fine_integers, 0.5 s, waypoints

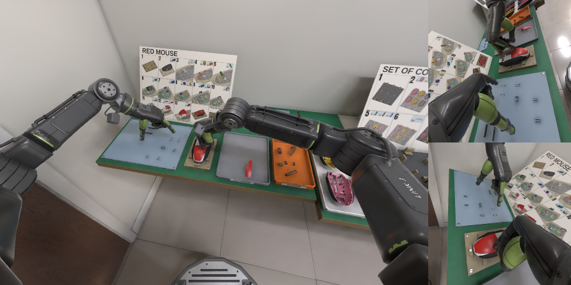R 509 44 53, -8 11 -99, 77 63 1, 0, tips 21 42 81, 20 35 119, 6 44 74, -10 40 66, -22 39 60. L 559 214 61, 0 0 -100, -32 95 0, 72, tips 15 12 123, 15 -105 123, 6 -44 74, -10 -40 66, -21 -39 59. Base. Head 0 48. Camera 99 0 522, 67 0 -74, 0 -100 0
50892,4365,5327,-12936,-27299,-975,0,2067,4197,8093,1951,3526,11923,578,4371,7449,-1038,4036,6649,-2245,3850,5996,55875,21371,6079,-5149,30975,-46,7168,1486,1212,12303,1548,-10542,12347,599,-4370,7440,-978,-4037,6630,-2093,-3870,5924,0,0,0,-18,8359

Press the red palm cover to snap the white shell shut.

51214,4338,5454,-12964,-27397,-736,0,2158,4427,8020,1233,5714,12670,576,4371,7440,-1040,4037,6640,-2241,3851,5986,55952,21292,6066,-5153,30990,-54,4916,1497,-361,12359,1529,-8742,12057,567,-4400,7415,-987,-4105,6598,-2062,-3872,5923,-13,55,3,-48,8344
